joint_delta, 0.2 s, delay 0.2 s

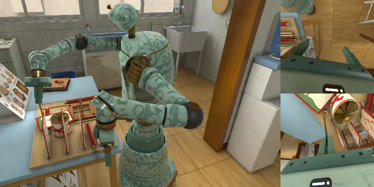R joints 109 -5 -104 53 -77 68 127, 581 142 212, 4 48 -87, -100 8 -1, 5. L joints 119 122 -102 134 129 -123 55, 239 487 175, 1 -1 -100, 0 100 -1, 110. Torso joints 269. Base. Camera 208 1031 717, -14 -87 -48, -99 15 2

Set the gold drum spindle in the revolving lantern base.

R581664445681501472639495 L499501503501503498501500 T499 B500500500
